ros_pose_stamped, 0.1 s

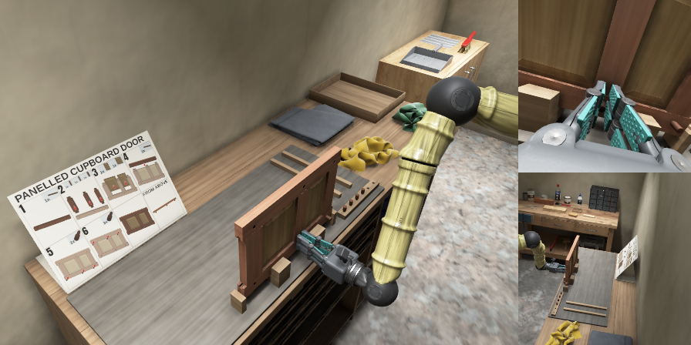R 845 46 90, 94 -33 0, -33 -94 0, 11. Base. Camera 680 794 918, 30 -73 -61, -93 -38 0
pose: {position: {x: 0.8455, y: 0.0462, z: 0.0896}, orientation: {x: 0.696, y: -0.117, z: 0.699, w: 0.118}}
gripper: {position: 0.0106}
base: {forward: 0.0000, left: 0.0000, turn_left: 0.000}

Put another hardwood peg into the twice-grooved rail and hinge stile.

pose: {position: {x: 0.8486, y: 0.0449, z: 0.0904}, orientation: {x: 0.694, y: -0.117, z: 0.700, w: 0.118}}
gripper: {position: 0.0000}
